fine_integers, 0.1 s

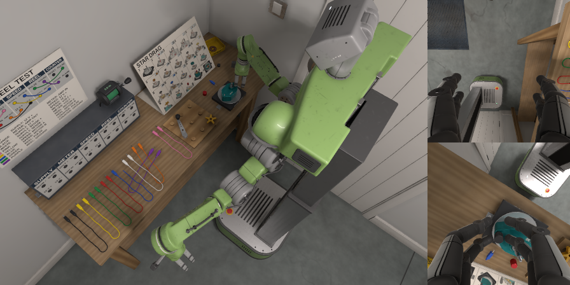R 449 -267 83, 0 0 -100, -52 85 0, 20, tips 18 -19 146, 18 18 146, -18 18 146, -18 -18 146. L 151 567 152, 1 -1 -100, 100 0 1, 126, tips 18 74 147, 18 -74 147, -18 -74 147, -18 74 147. Base. Camera -26 639 1309, 26 -39 -88, -79 -62 4
44949,-26705,8338,-8482,30209,39,2028,1844,-1857,14629,1842,1771,14602,-1842,1821,14639,-1842,-1840,14634,15060,56665,15193,22128,22165,23,12610,1842,7400,14657,1842,-7408,14653,-1842,-7408,14653,-1842,7408,14653,0,0,0

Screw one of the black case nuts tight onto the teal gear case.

45471,-27341,8298,-15309,27411,50,2349,1844,-1993,14638,1842,1969,14652,-1842,1921,14639,-1842,-1981,14655,15075,56657,15194,22128,22165,21,12610,1842,7401,14657,1842,-7408,14653,-1842,-7408,14653,-1842,7409,14653,1,1,1
